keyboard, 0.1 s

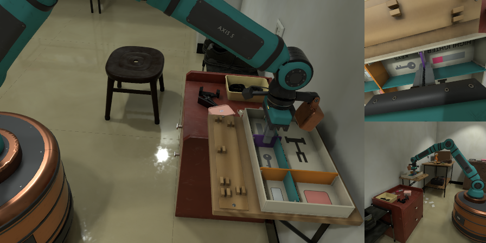R 287 549 626, 0 100 0, 3 0 100, 3. Base. Camera 1209, 5 63 78, 100 -8 0

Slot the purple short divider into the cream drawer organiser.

> z15
